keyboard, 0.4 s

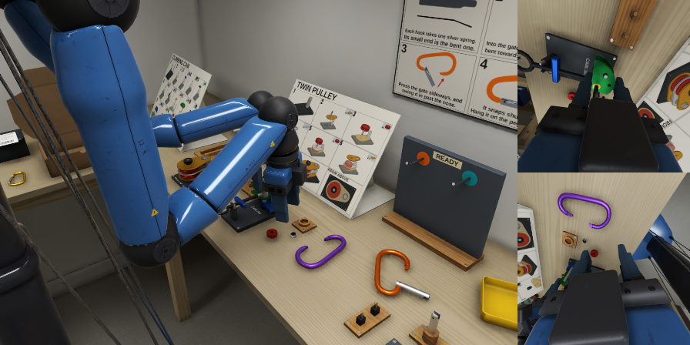R 43 504 726, 8 99 7, -44 10 -89, 51. L -7 570 948, 0 100 0, 76 0 65, 41. Base. Camera 652, -2 49 87, 100 4 0

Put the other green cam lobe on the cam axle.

L> r1 s1 z11
